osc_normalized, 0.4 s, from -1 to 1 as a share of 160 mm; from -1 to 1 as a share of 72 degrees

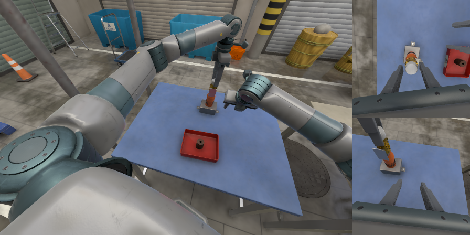R 664 57 182, 53 14 -84, 27 -96 0, 58. L 755 201 231, 0 0 -100, -84 -54 0, 51. Base. Camera 122 44 648, 54 36 -76, 55 -84 0

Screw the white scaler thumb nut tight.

[0.000, 0.000, 0.000, 0.000, 0.000, 0.000, 0.10, -0.004, 0.003, 0.004, -0.001, 0.001, -0.003, 0.59, 0.000, 0.000, 0.000]
